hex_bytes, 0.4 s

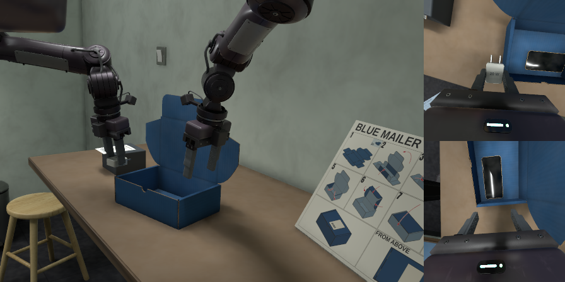R -17 283 906, -16 98 14, 64 0 77, 74. L -254 312 1068, 11 98 14, 77 0 -64, 37. Base. Camera 427, 1 23 97, 100 -4 0

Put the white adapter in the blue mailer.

7F58007FF80080080054A8ACB5D7B2800800800C11800800800
